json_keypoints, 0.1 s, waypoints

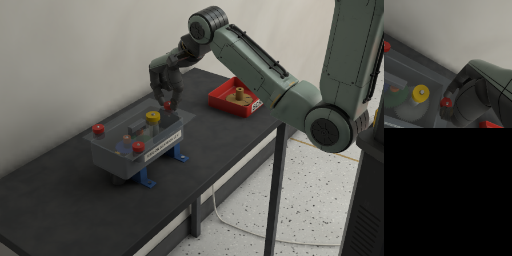R 499 163 934, -1 1 -100, 97 23 0, 8, tips 16 36 148, 23 73 149, 8 52 84, -13 48 74. Camera -471 644 1528, 74 -42 -53, -50 -87 0
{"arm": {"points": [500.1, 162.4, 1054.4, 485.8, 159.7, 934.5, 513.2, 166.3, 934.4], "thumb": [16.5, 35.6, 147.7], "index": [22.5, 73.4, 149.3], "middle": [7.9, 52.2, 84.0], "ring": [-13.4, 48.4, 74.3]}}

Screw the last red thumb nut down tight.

{"arm": {"points": [500.4, 160.2, 1055.2, 490.4, 159.4, 935.2, 510.4, 161.0, 935.2], "thumb": [23.3, 60.3, 139.8], "index": [25.8, 48.9, 139.1], "middle": [7.9, 52.1, 81.3], "ring": [-13.4, 48.3, 72.6]}}
